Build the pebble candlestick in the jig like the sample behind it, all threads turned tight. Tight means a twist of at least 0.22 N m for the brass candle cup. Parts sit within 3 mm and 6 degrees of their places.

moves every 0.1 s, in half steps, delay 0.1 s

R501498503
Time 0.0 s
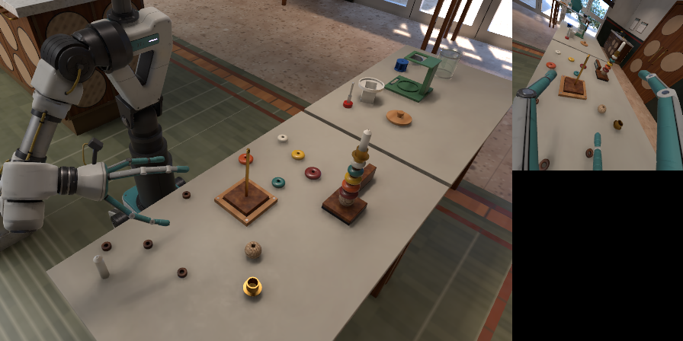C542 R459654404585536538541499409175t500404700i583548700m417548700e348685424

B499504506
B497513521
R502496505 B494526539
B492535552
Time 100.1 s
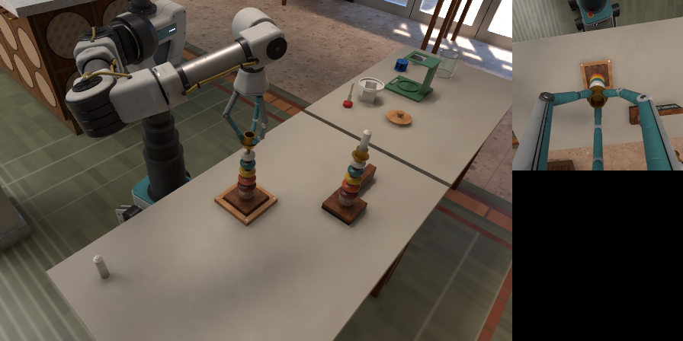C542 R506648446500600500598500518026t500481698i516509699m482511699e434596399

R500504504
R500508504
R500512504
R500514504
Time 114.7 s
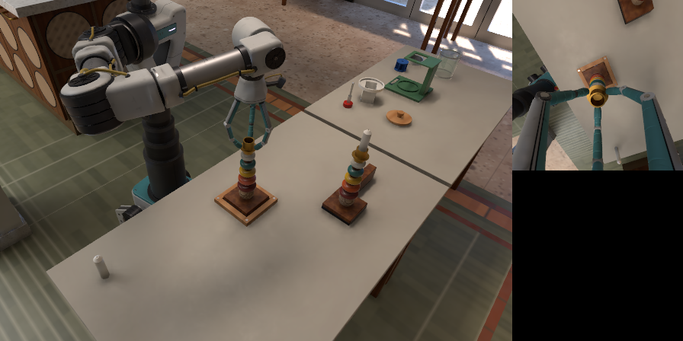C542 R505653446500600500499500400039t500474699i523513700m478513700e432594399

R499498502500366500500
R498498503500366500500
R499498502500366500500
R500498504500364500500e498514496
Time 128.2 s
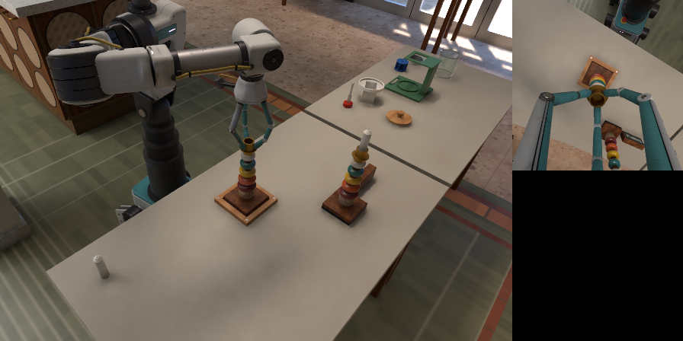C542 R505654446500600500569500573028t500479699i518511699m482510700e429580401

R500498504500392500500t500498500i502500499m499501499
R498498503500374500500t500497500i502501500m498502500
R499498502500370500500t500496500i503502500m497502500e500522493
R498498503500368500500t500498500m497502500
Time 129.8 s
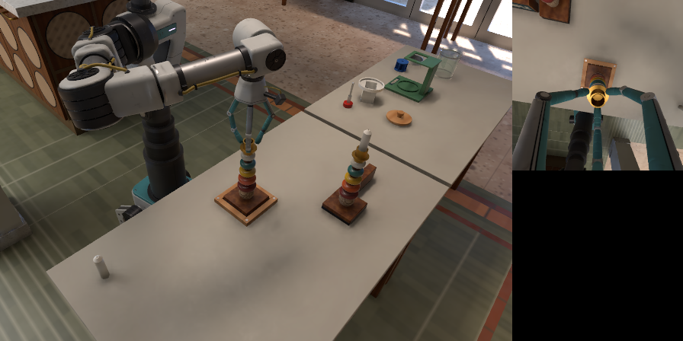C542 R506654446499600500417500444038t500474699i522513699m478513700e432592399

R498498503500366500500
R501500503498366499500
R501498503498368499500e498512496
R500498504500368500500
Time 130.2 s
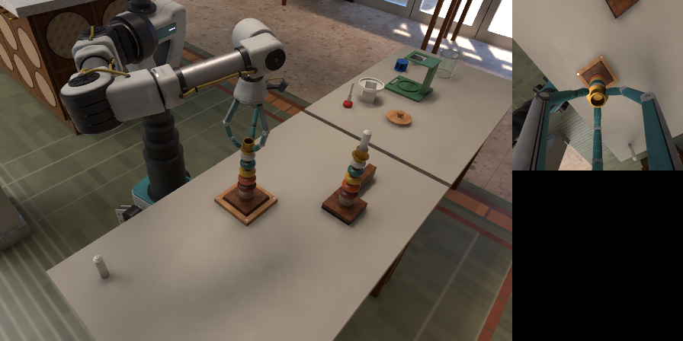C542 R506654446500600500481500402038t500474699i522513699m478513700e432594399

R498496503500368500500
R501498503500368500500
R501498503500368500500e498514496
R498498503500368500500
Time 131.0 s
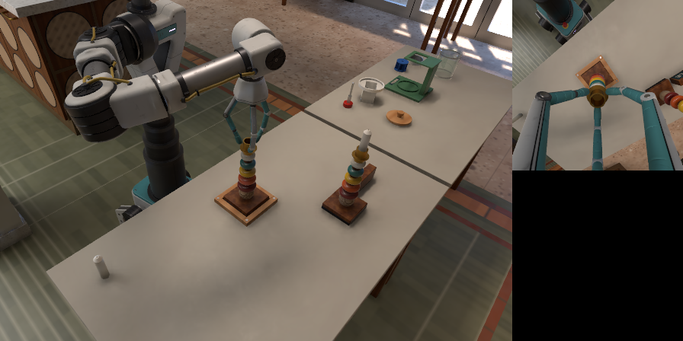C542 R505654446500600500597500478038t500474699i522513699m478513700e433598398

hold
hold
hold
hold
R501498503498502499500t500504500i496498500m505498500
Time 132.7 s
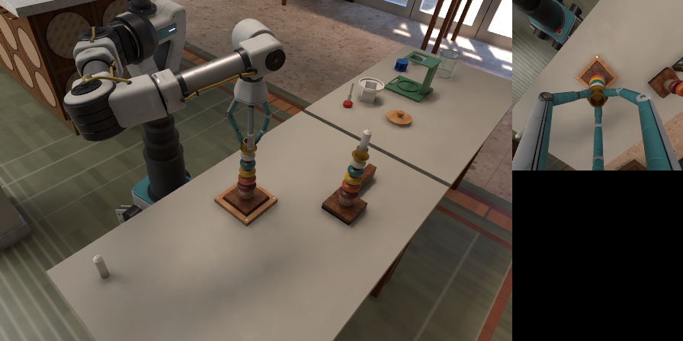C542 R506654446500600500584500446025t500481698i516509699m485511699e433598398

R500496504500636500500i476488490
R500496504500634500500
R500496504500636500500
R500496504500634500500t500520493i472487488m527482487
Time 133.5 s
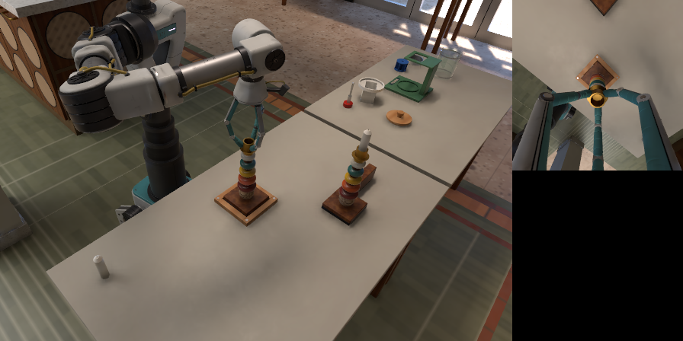C542 R505654446500600500445500417024t500481698i516509699m484510699e432593399

R501496503500636500500m533478483e493488500
R501496503500634500500
R501496503500634500500
R501496503500634500500t500521493i469485487m529479486
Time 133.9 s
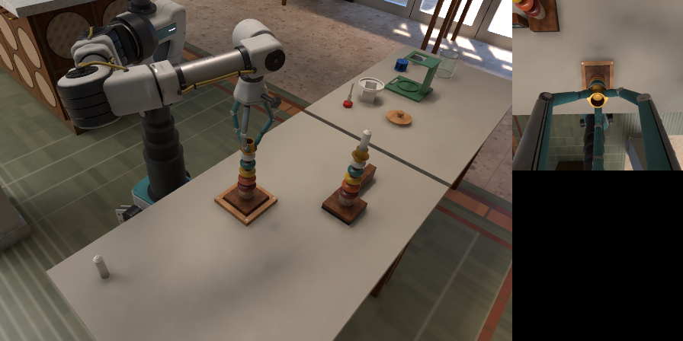C542 R505654446500600500402500480024t500481698i516509699m485511699e431591399

R501496503500634500500t500523492i467485485m531478484e493484500
R501496503498626499500t500524491i465484483m533477483
R501496503498616499500
R501496503498608499500i465484484m532476483
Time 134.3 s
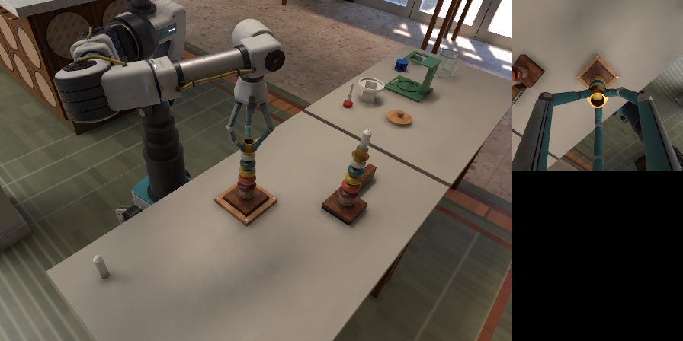C542 R505654446500600500415500553024t500481698i517509699m485511699e431588400

R501496503500604500500
R501496503500602500500i463487484m530474483
R499496502500602500500e493486503
R499496502500604500500i461490484m528472484
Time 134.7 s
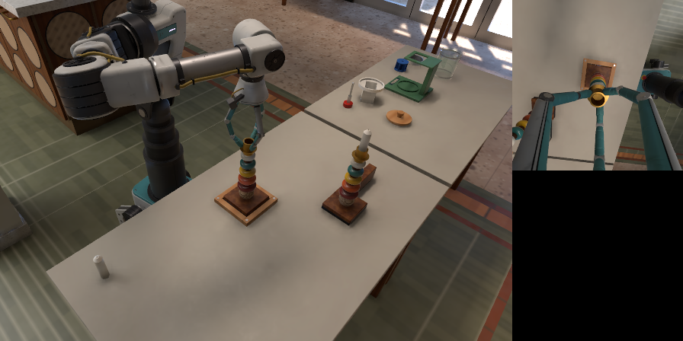C542 R506654446500600500461500592025t500481698i518507699m488513699e430587400

R498496503500598500500
R498496503500572500500i460492484m526470484
Rt501525491i459493483m525469484
Rt501524492i460495483m525466483
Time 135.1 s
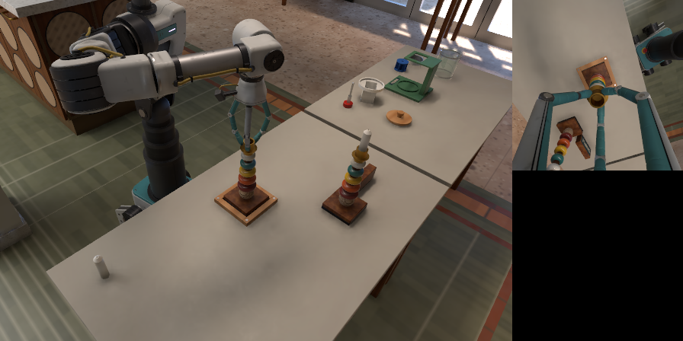C542 R505654446500600500510500599024t500481698i517504699m488515699e430584400

Rt501524492i460497484m525464483
Rt501524492i459499484m524463483
Rt501524492i459500484m524462482
Rt500512497i481495494m515484493
R503496502498496499500t500501500i500499500m501500500
R503484502498498499500t500499500i501500500m499500500
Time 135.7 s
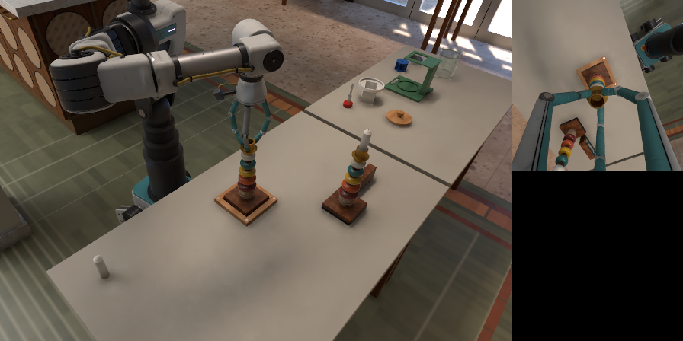C542 R505654446500600500513500599024t500481698i517504698m488515699e430584400

R501464503497502498500t500498500i500502500m498500500
R492438498493510496500t500498500i500502500m497500500
R477416491488518493500t500497500i500502499m498501500
R452426476486524492500t500491501i507507500m490502500
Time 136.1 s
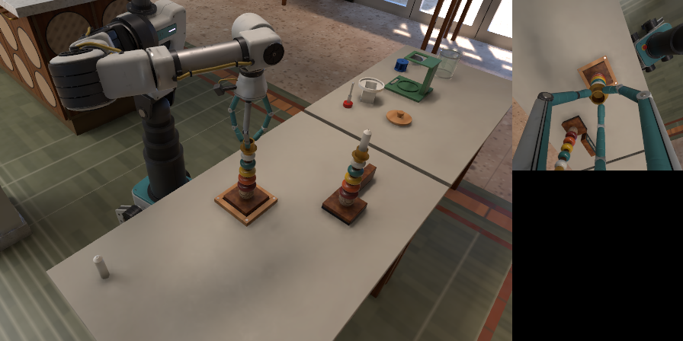C542 R505649446501600499514501599030t500479698i520505699m486517699e429582401

R424462459485528491500t500485501i511511500m485503500e411486484
R404506443485528494500t500488501i510510501m486502500e389508475
R396534436487526495500t500494500i506506500m492500500
R394546436487524495500i502503500m497499500
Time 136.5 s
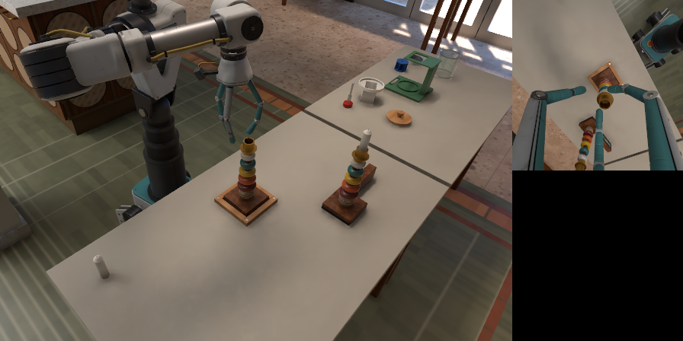C542 R495642439505599490529508595055t500465700i529515699m472519700e417578399

R395550437487522495500
R397550438487522495500
R397548438488522493500m499500500
R398550437488522493500
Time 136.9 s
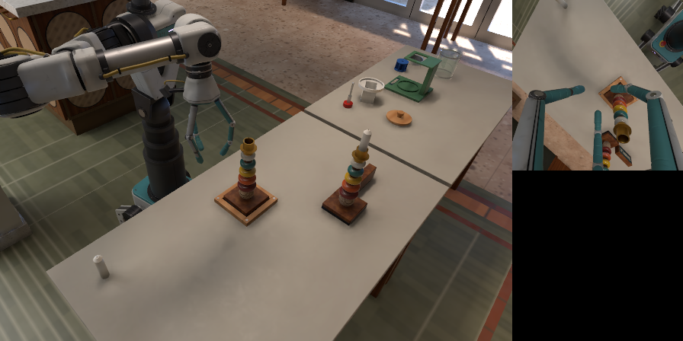C542 R478650427507598482542514590059t500464699i531518699m469518700e396586396

R397550438487522495500
R397550438487524495500
R399550439489524496500
R398550437489524496500
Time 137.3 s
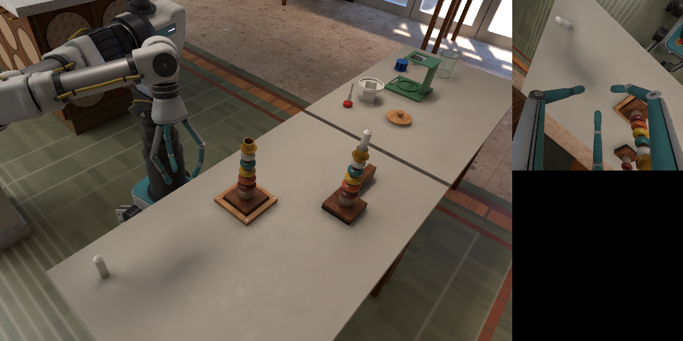C542 R460659415509596474554517582059t500464699i531518699m469518700e374599397

R398550437487522495500
R398550437487522495500e370596574
R397548438487522495500
R399550439487522495500
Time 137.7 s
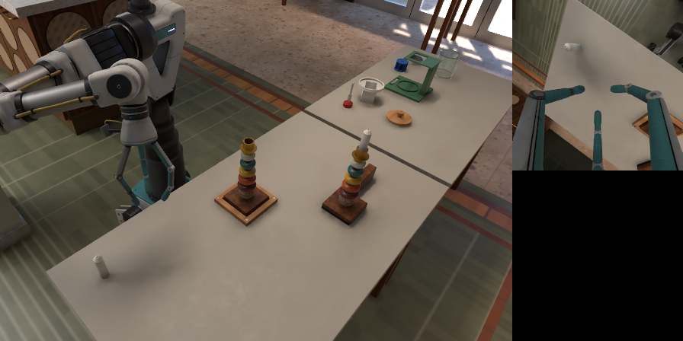C542 R443668403508594467565520573059t500464699i531518699m469518700e352614406

R400550438487524495500e391592605
R400552438487522495500e399582614
R404552438488522493500e412568615
R422552444489518496500e431546596
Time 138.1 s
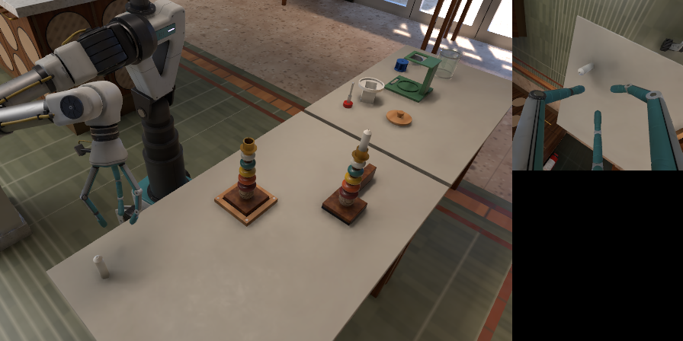C542 R426676392507591459575522562059t500464699i531518699m469518700e334629422

R451550457e458530563
R478540471496506500500
R495524485
hold
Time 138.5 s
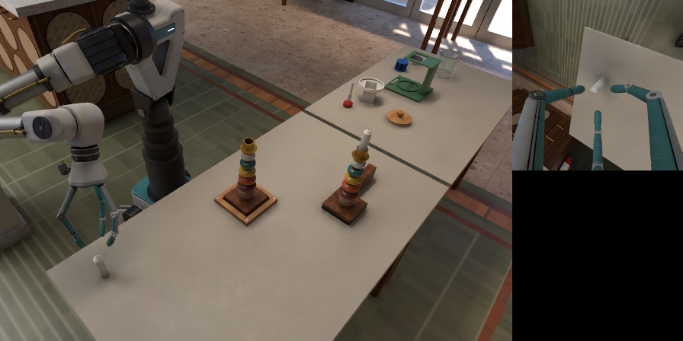C542 R415685383505589455580523555059t500464699i531518699m469518700e325635435

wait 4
R501496503
hold
hold
R503510495t500505500i496498500m504497500
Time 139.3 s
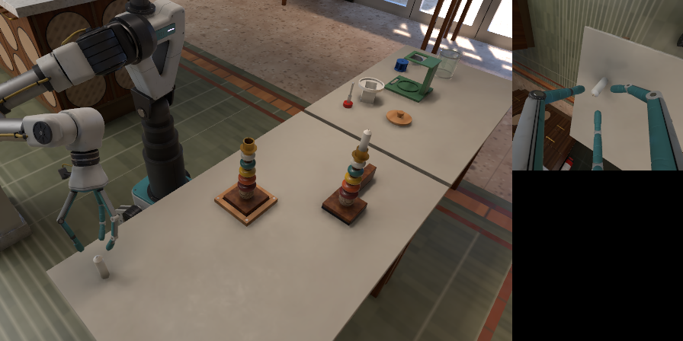C542 R415687382505589454581523554059t500464699i531518699m469518700e325635435

R504526486
R503542479t500505500i496498500m504497500
R503548476t500505500i496498500m505497500
R502544480t500505500i496498500m505497500e499506502
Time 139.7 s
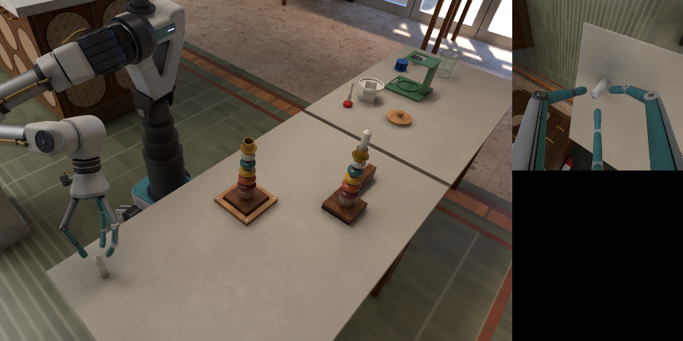C542 R416691379505589454581523554050t500469699i528516699m473516700e326634434

R502534485t500505500i496498500m505497500
R501520491t500505500i496498500m505498500
R500510496t500505500i496498500m505498500
Rt500505500i496498500m505497500
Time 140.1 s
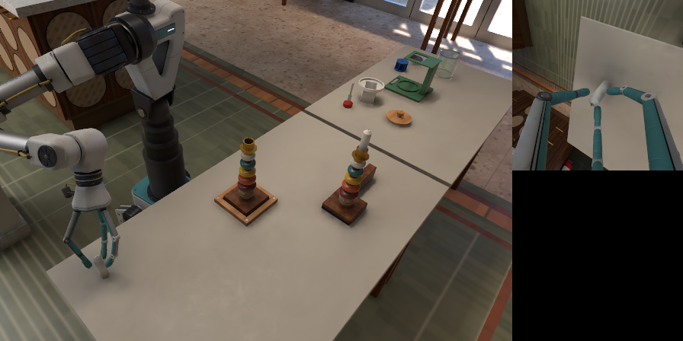C542 R416697376505589454581523554036t500476699i523513699m479512700e326635433

Rt500505500i496498500m504497500
Rt500505500i496497500m504497500
Rt500505500i496497500m505497500
Rt500505500i496498500m505498500
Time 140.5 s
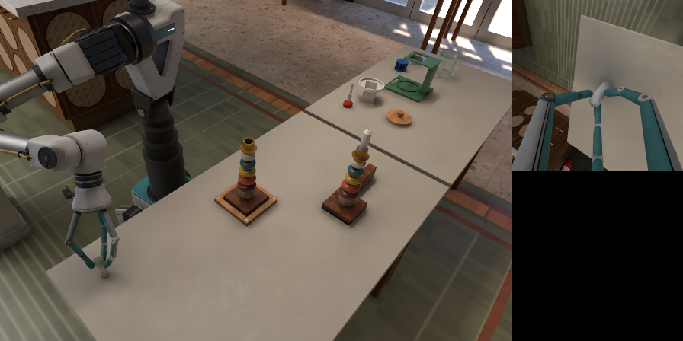C542 R416698376505589454581523554024t500483699i518510699m485509700e326635433

Rt500505500i496498500m505497500
Rt500503499i496498499m504498498
Rt500506498i491494497m509494496
Rt500510496i486491495m514491494
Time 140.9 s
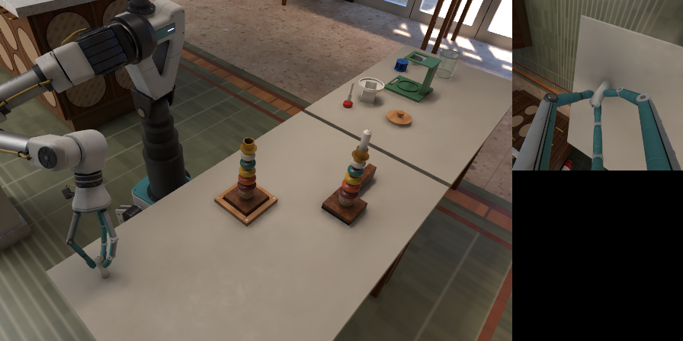C542 R416698376505589454581523554020t500485700i516510700m487508700e326635433

R501494503500498500500i486491494
R500478504500494500500t500510496i487492495m513492495
R505458508500490500500
R525436524500482500500
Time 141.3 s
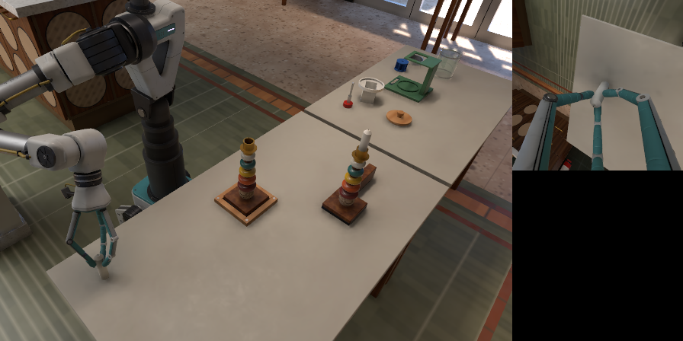C542 R416696376506589455580523556018t500486699i515509699m488507699e326635433

R550426544500476500500e517492475
R573424560502470501500
R586426570502470501500
R590430575502468501500
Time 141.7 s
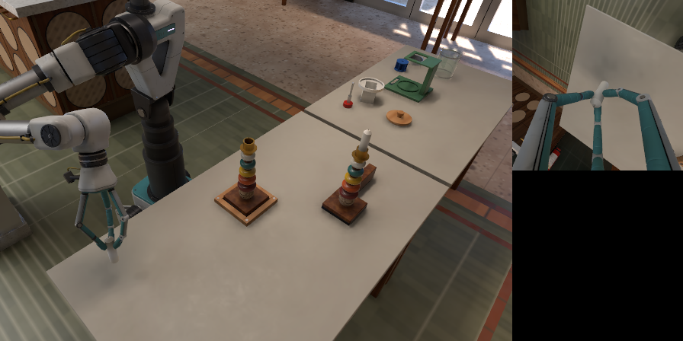C542 R425685383512589456571523567018t500486699i515509699m488507699e328633430

R592432576502470501500e560458427
R592432576502468501500
R592430576502470501500
R592432576502468501500
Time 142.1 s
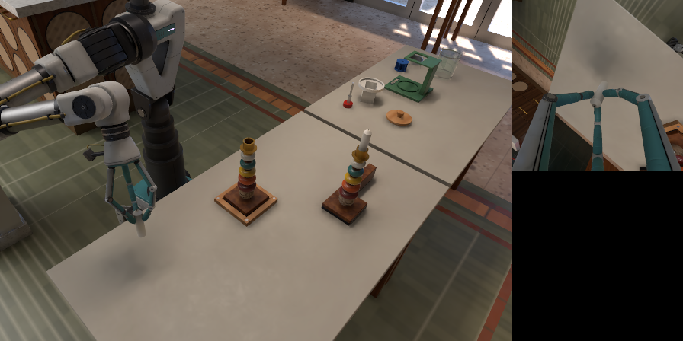C542 R441673396519590460558523578018t500486699i515509699m488507699e339625416

R592432576502470501500
R592434576502468501500
R592432576501470498500
R592432576503468499500
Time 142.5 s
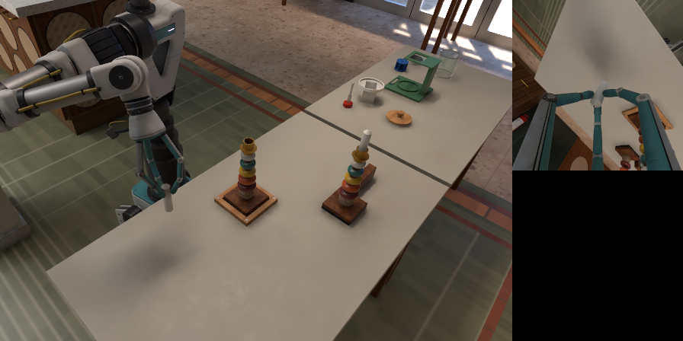C542 R457662409525590464542523588018t500486699i515509699m488507699e356611404

R592432576503468499500e596420471
R592432576502468501500
R593432574500470500500i486493495
R592432576500470500500
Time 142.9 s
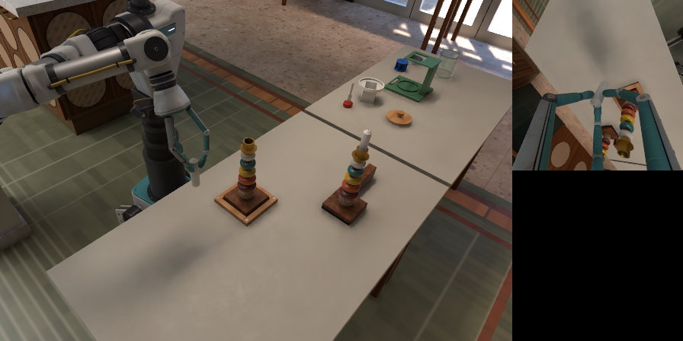C542 R474651421531590470525522594018t500486698i515509699m488507699e374596397

R590432575503470499500
R593432574503468499500e589438507
R591432573503468499500e583440513
R591432573500468500500
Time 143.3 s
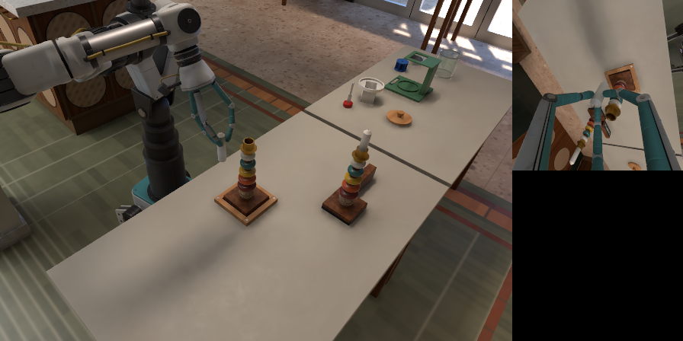C542 R490640434535591477508521597018t500486698i515509699m488507699e393583397

R586438570500472500500
R567466556500478500500
R543496537501484498500
R519510518
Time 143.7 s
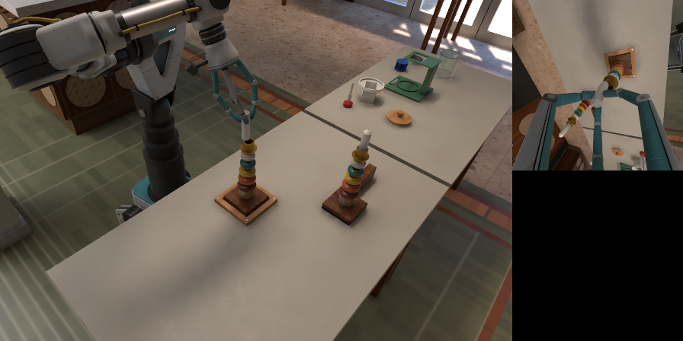C542 R504632445537591483493521597018t500486698i515509699m488507699e409573400

hold
Rt500508498i487492495
hold
hold
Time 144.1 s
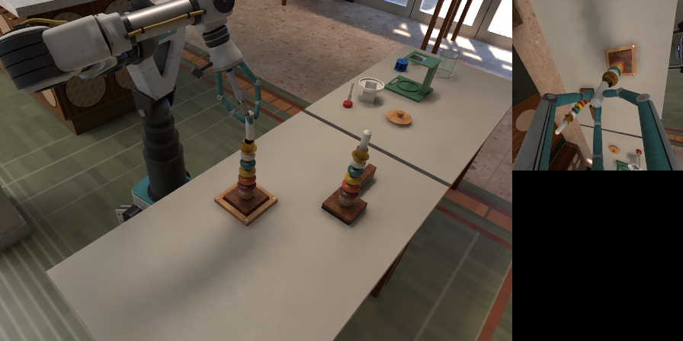C542 R505633446539591484490521597018t500486699i515509699m488507699e411574400

hold
hold
R498498503
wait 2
R501500503506500506500
R503500502509500512500
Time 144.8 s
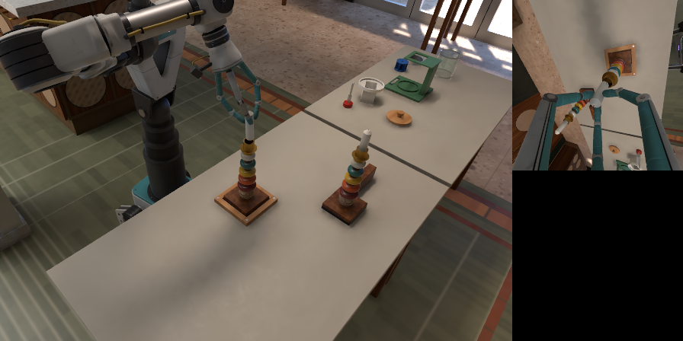C542 R505633446539591484490521597018t500485699i515509699m488507699e411574400

R503506502509500512500
R502512504
R498516503
R498518503
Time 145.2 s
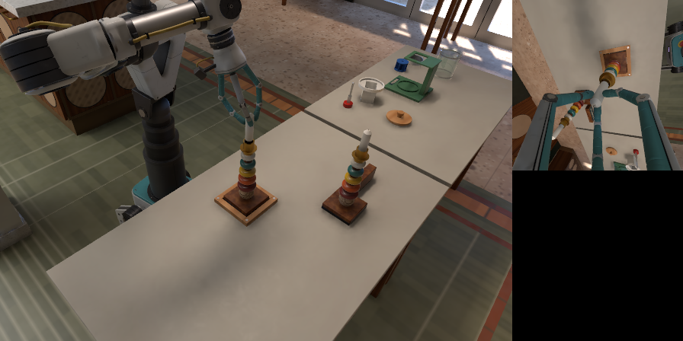C542 R505635447533594489489516598018t500485699i515509699m488507699e413575400

R498522503
R500528504
R500528504
R499524502
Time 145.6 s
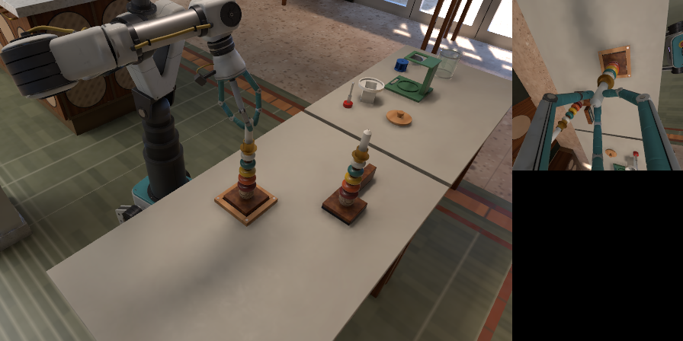C542 R505639447533594489489516598018t500485699i515509699m488507699e413577399

R499514502e492504498
hold
R500500504
hold
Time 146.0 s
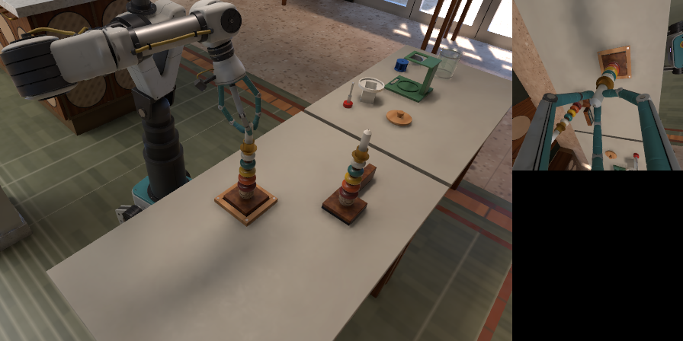C542 R505642447533594489489516598018t500485699i515509699m487507699e413577399

hold
hold
R499500502500498500500t500505499i494496498m506496498
R498496503497496501500t500501500i500500501m500500501
R492482505t500499500i501501500m499501500
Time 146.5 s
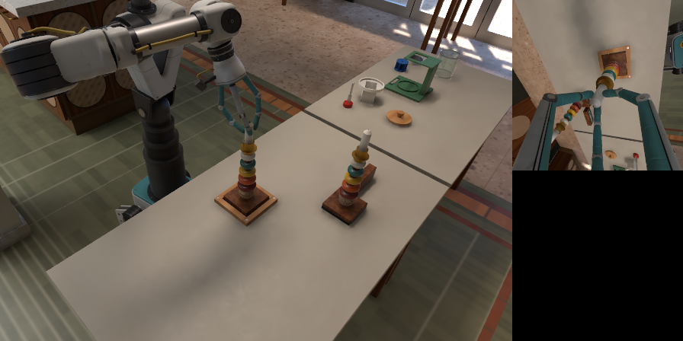C542 R505642447533594489489516598019t500485699i515509699m487507699e413577399

R486460508t500498500i501501500m499501500
R477428512500498500500t500498500i502501499m498501499
R466404514t500497500
R460390516t500492500i507504500m492505500
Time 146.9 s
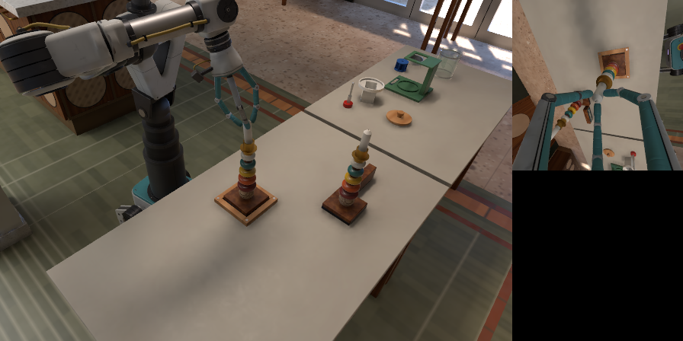C542 R503635447533594488487517598024t500482699i517510699m485508699e411575400

R459388518t500486500i512507500m487507500e468466514
R465400516t500486500i512506500m487508500
R470418515i507504500
R482448510
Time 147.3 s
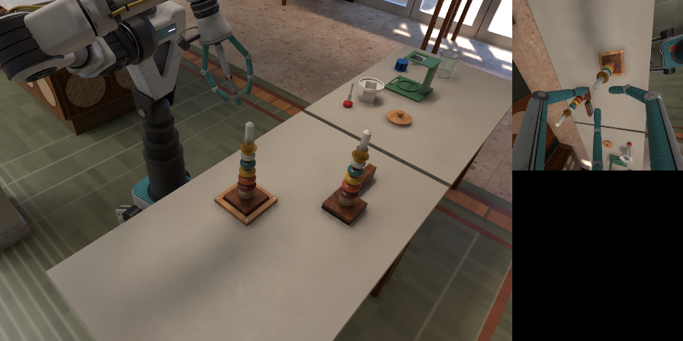C542 R496617450534594489487516598053t500467699i529517699m472516699e407570402

hold
hold
hold
hold
